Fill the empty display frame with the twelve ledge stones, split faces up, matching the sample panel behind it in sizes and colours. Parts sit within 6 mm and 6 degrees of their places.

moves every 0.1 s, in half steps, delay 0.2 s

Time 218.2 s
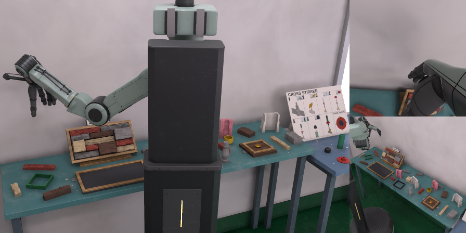C523 R353671672499600500511500599115t519487648i527625649m505626650r484626645e429653623

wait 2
Ri501500500m501500500r500488501
Ri502500500m502500500r500451492
Ri503500500m502500500r502430465
Rm502500500r503440438
Rr504472445
hold
Rr500500491
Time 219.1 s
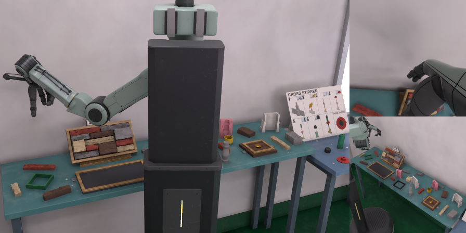C523 R353671672499600500511500599115t519487647i530625649m507626650r485554611e429653623

Ri500499500
R510502502503498505500t500504501i500494501m500496500
R528506507508496512500t500507501i500491501m500493500
R544510510510496517500t500510501i500489500m500490500
R557512513515494522500t500510500i500489500m500489500
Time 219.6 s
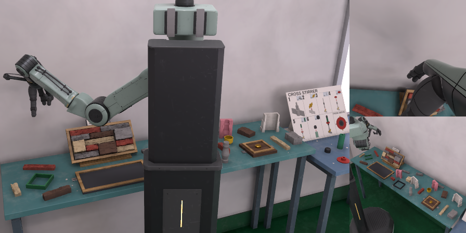C523 R354671673497600501510499599115t520488648i530623650m508625650r487548580e430655623

R566514518515492524500t500510500i500490500m500489500
R576518520515490522500t500510500i500490500m500489500
R584520523516490519500t500511500i500490500m500489500
R590522527514490511500t500511500i500489500m500489500
R591522528511490504500t500511500i500489500m500489500
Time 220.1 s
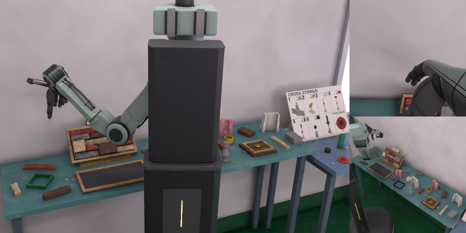C523 R369675677477596513504488599084t520504649i530605650m508608650r487548580e452675620

R591522528510490498500t500510500i500489500m500489500
R591522528508490494500t500510500i500495500m500489500
R591522528506492493500t500509500i500495500m500495500
R583520527506494493500t500503500i500496500m500495500
R573518523506496493500t500503500
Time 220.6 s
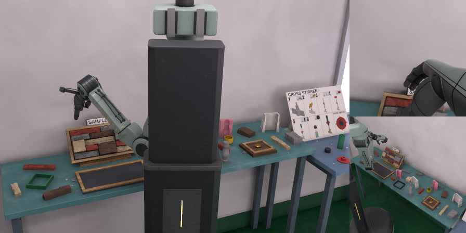C523 R394680685472594520495478597050t520520649i530589650m508590650r487548580e478688617

R554514517505496496500t500501500i500499500m500499500
R528508507t500510498i500495499m500495499r500500498
Rt500501500i501500500m500499500r500500499
Rt499500500m501500500
R498500501t500497501r500500501
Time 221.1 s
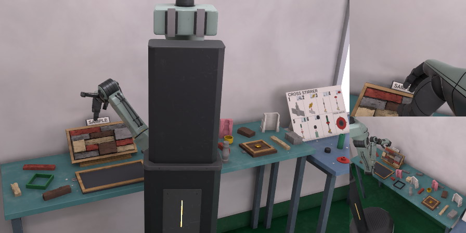C523 R411684691474594522489474596039t520527648i530585650m508586650r487548580e492692614

Ri500501500m500501500 B500500501
B502500509
B506500521
R497500499 B510500534
B512500544
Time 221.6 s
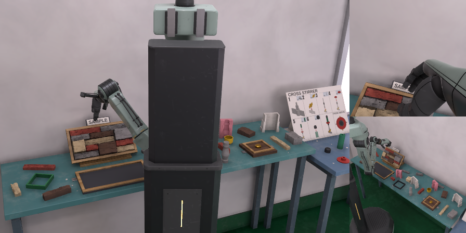C523 R410684690474594522488474596039t519527649i531585650m508585650r487548580e492692614

B514501552
B515501556
R499500498 B516501557
B516501555
B514501550
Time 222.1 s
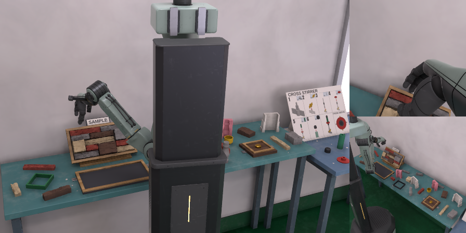C523 R392684678471594517472474592039t520527649i531585650m508585650r487548580e486692618

B512501543
B509500532
R502498499 B505500520
B502500509
R503500501
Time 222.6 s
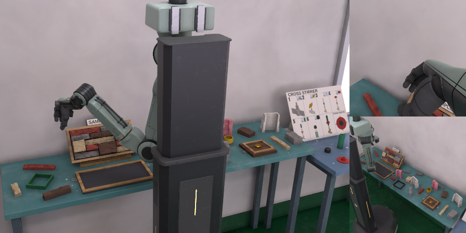C523 R376685663468594512456474586039t520527649i531585650m508585650r487548580e479692620

hold
R501500502
hold
hold
hold
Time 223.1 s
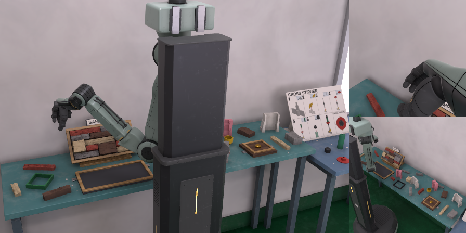C523 R376685662468594512454474585039t520527649i531585650m508585650r487548580e479692620

R500504500
R500514500e500516500
R500530500e498532501
R500544500e502542499
R500552500e506542499
R500548500e506542499
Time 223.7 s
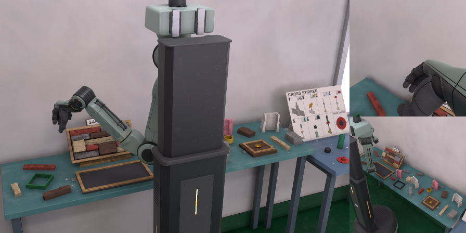C523 R376688662468594512454474585039t520527649i531585650m508585650r487548580e479695620

R500540500e500540500
R500538500e500540500
R500538500e500540500
R500536500e498540501
R500536500e498540501
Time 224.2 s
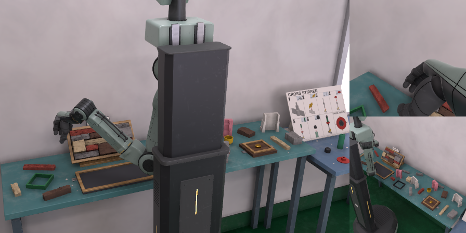C523 R376701662468594512454474585039t520527649i531585650m508585650r487548580e480707620

R500528500e494538501
R500514500e492526502
hold
hold
hold
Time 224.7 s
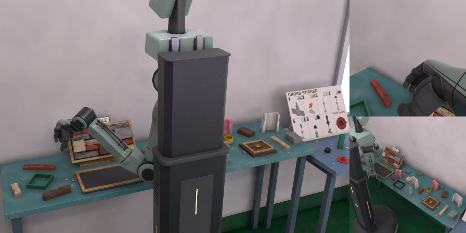C523 R376709662468594512454474585039t520527649i531585650m508585650r487548580e479717620

hold
R485508511497508499500
R469512523494516496500
R458516533492522497500
R452520538490526498500
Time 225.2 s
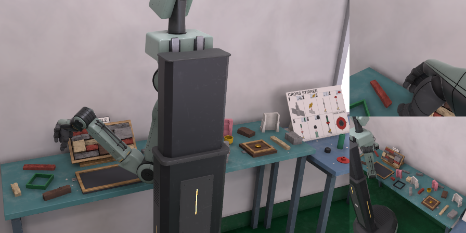C523 R374710663468594511456475586039t520527649i531585650m508585650r487548580e477716621

R448520540491530500500
R450518539492532502500
R452518538491530504500
R455516536493528508500
R462514531494524507500
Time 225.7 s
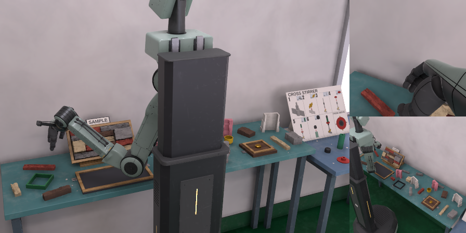C523 R361715673473596510480484597039t520527649i531585650m508585650r487548580e460711624

R471512522496520506500
R484506512
hold
hold
hold
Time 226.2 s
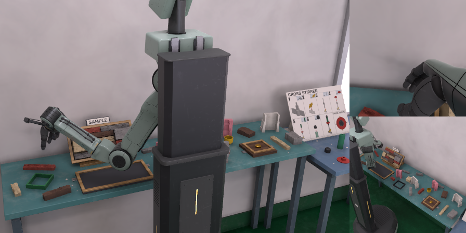C523 R352719680470595511501489599039t520527649i531585650m508585650r487548580e449706627

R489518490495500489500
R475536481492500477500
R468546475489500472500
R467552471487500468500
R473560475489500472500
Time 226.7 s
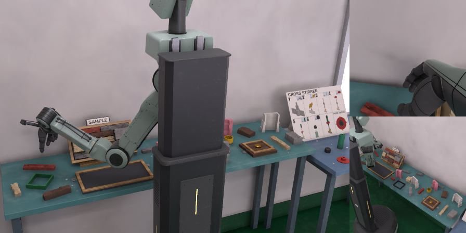C523 R349723678478597508500492600039t520527649i531585650m508585650r487548580e445703628

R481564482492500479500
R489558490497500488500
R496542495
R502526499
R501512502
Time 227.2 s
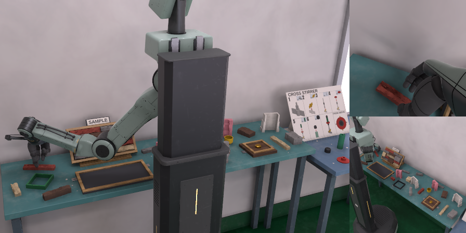C523 R344740672501600500499500600039t520527649i531585650m508585650r487548580e432694628

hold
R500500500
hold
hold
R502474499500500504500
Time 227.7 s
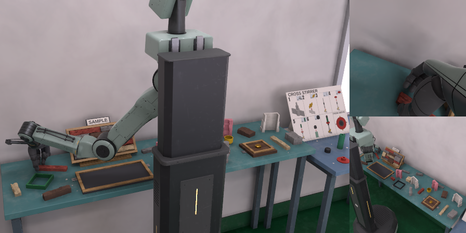C523 R344743672500600500499500600039t520527649i531585650m508585650r487548580e433695628

R503446501502500508500
R509424505506500513500
R515418513508500518500
R525440526509500524500
R537468538510500526500
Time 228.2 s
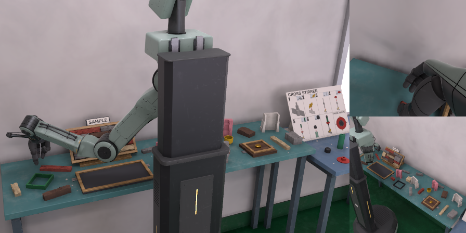C523 R344733673494600502499498600039t520527649i531585650m508585650r487548580e435697627

R538484539509500524500
R531490534507500523500
R517496518504500514500
hold
hold
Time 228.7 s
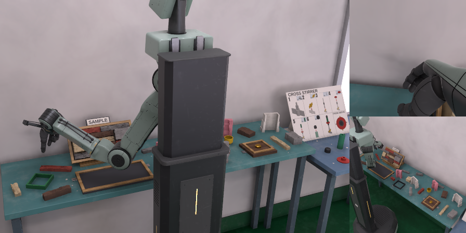C523 R352723682471595510500490599039t520527649i531585650m508585650r487548580e450706628

hold
R513512485495502489500
R526524470492502477500
R532532461489502472500
R535540457487504468500
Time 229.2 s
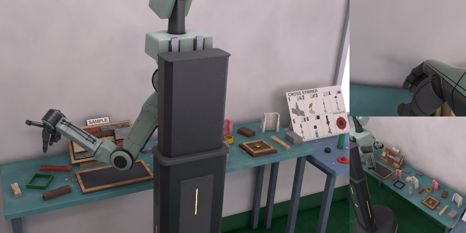C523 R354724681473596510501490600039t520527649i531585650m508585650r487548580e451706628

R531552463489504472500
R525560473492502477500
R515556484496500486500
R504542494497500495500
R502526499
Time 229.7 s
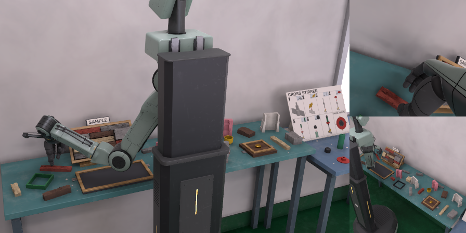C523 R363737671498600501502499600039t520527649i531585650m508585650r487548580e449706626

R501512502
hold
R500500500
hold
hold
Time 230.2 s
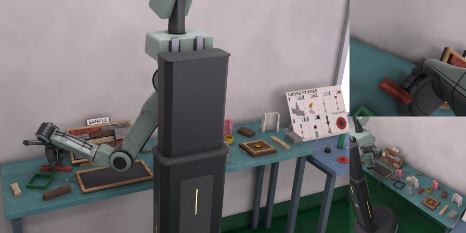C523 R364743670500600500502500600039t520527649i531585650m508585650r487548580e450706625

R500500500
R500504500
R500506500
R500506500
R500504500
R500504500
R500504500
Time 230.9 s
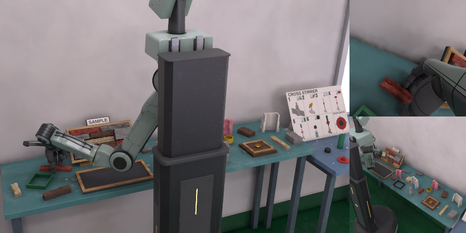C523 R364745670500600500502500600039t520527649i531585650m508585650r487548580e450706625

R500504500
R500506500
R500500500
hold
hold
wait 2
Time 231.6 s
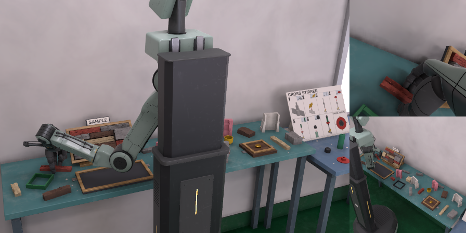C523 R364745670500600500502500600039t519527649i531585650m508585650r487548580e450706625

hold
R500496500t500502500i500499500
R500492500t500505499i500498500m500499500
R500492500t501513498i499494499m500495499r500501497
Rt501520495i499491498m500490497r500500496
Rt500499500i500498500m500498500r500500501
Rt499495501i500502501
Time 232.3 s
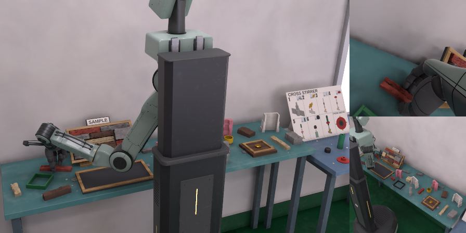C523 R364744670500600500502500600032t520532648i531583650m508584650r487548579e450706625

Rt500504500i500497500m500498500r500500501
Rt501516496i499493498m500493498r500500496
Rt502521494i499489497m500490497r500500496
Rr500500496
Ri499490498m499490497r500500497
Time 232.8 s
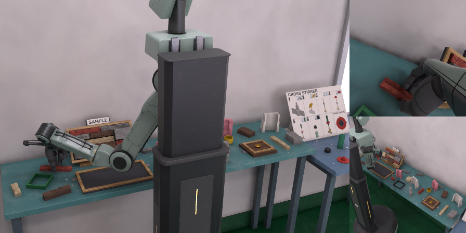C523 R364744670500600500502500600024t520537648i530580650m508580649r487548578e450706625

Rr500500497
Rr500500497
Rt502519494r500501497
hold
Rr500501497
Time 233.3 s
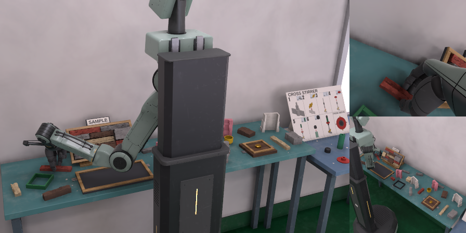C523 R364744670500600500502500600022t520537648i530579650m508579649r487548572e450706625

hold
hold
R498480501501500502500r500502499
R496458502503500505500
R495434503503500507500
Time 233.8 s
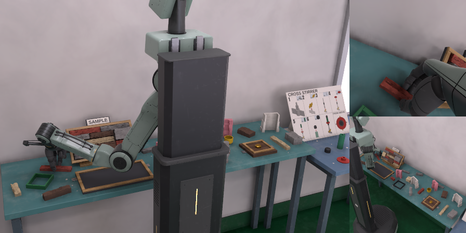C523 R364744670500600500502500600022t520537648i530579650m508579649r487550569e450706625

R496418502503498507500
R497406499503496512500
R503402496504496514500
R513402494506492517500
R522406490507486519500
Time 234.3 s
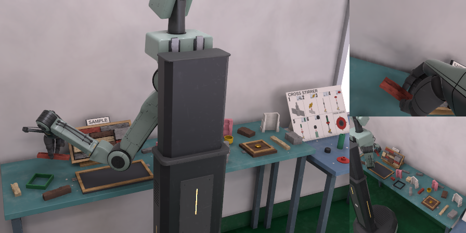C523 R362725670492600503501497600022t520537648i530579650m508579649r487552568e448705625

R541426483507480519500
R561452478508476516500
R579480481508474507500
R592504484508476494500
R596520488508482485500
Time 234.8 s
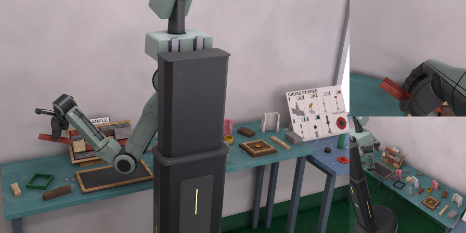C523 R371703667474596506487490599022t520537648i530579650m508579649r487552568e456709624

R592532490507486481500
R586546491506486480500
R580556491506488480500
R572568493505490482500
R560578492505492487500
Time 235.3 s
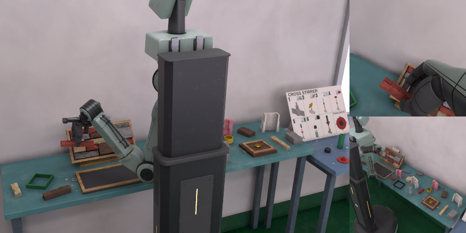C523 R396709663484598509467486593022t520537648i530579650m508579649r487552568e481717620

R543582493503496492500
R530578493502498495500
R517566494
R509548496
R505524497
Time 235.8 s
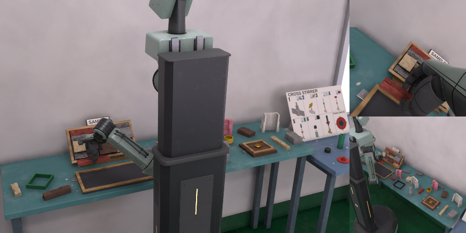C523 R412730661494599513460486591022t520537648i530579650m508579649r487552568e506718616

R502506499
hold
Rt501519494r499500499
R500500500497500499500
R499502503492500497500
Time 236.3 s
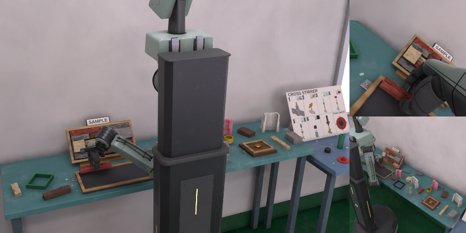C523 R413736661495599513460486591022t520537648i530579650m508579649r487552568e511717615

R498506505487500495500
R498510505483500492500
R498510505485500492500
R499508503491500495500
R498506501
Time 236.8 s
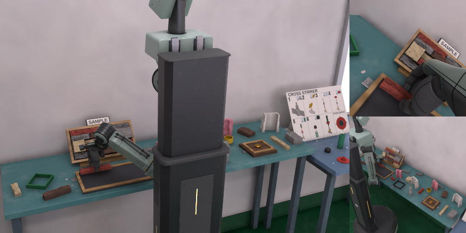C523 R413739661499600502459498591022t520537648i530579650m508579649r486552567e506718615

R498506501
R496504502
hold
R498498501
hold
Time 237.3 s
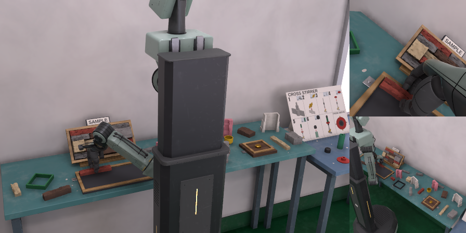C523 R412740661501600499460501591022t520537648i530579650m508579649r486552567e504718616

hold
R500502500t501513496i499493498m500493497
Rt500504499i500498499m500498499
Rt500499500i500501500m500501500
hold
Ri500501500m500501500
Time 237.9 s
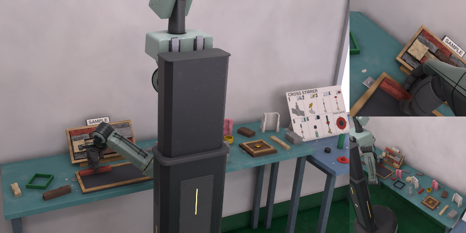C523 R412740662500600500460501591023t519537648i530579650m508579649r486552567e504718616

R500496500501500502500
R500472500503500505500t500498500i500503500m500502500
R498446496504498509500t500493500i500505500m500504500r500499502
R484436490508490512500r500499506
R469442481509480515500r500499507
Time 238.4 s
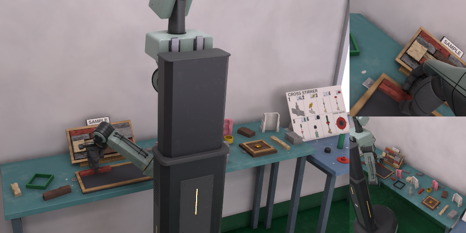C523 R412738662498600500460499591026t519535648i530581650m508581649r486552567e504718616

R460464475510474517500t500497500m500501500r501499507
R454486473509470515500r501499506
R450496473510468513500t500499501r501498505
R447498472509466514500
R446498470508466512500
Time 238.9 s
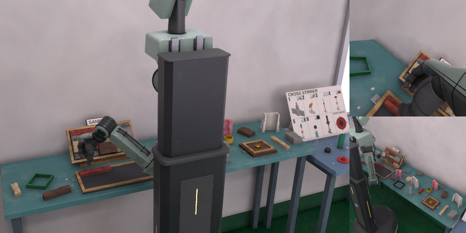C523 R403725657484598507444485581038t519528648i530585650m508585649r487549576e505718616

R446498470510466511500
R444498471509466509500
R443498472508466507500
R442496470507464506500
R442498470508464503500
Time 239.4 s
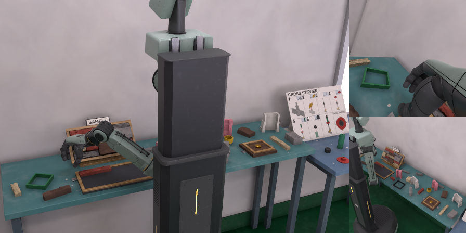C523 R387725648472596509423472557038t519527649i530585650m508585649r487548579e504718616

R441498472508466503500
R440496471508466503500
R442496470507464501500
R440498471508464498500
R440498471508464498500
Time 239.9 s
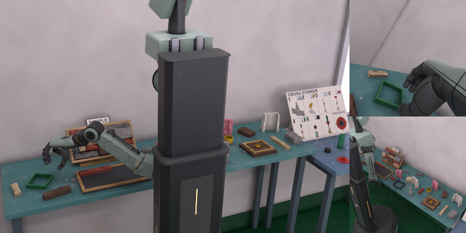C523 R371723640467594507410466527038t519527649i530585650m508585649r487548579e494718618

R440496471509464500500
R442496470509466500500
R442496470508466498500
R443496472508464498500
R443496472508464498500
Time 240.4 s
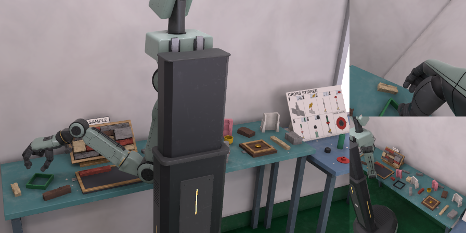C523 R354722631466594505406467492038t519527649i530585650m508585649r487548579e477716621

R443496472508466498500
R444496471508466498500
R451496476508470498500
R461496483506478499500
R480498490504488500500
